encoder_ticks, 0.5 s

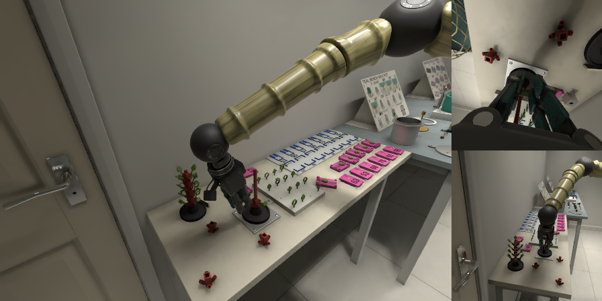R joints 103 -5 58 73 -74 -83 -18, 770 170 90, 1 -35 -94, 100 -3 2, 19. Torso joints 664. Camera 400 473 506, 72 -52 -46, -61 -79 -7
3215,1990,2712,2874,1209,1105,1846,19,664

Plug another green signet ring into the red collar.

3213,1999,2703,2887,1205,1117,1850,0,664
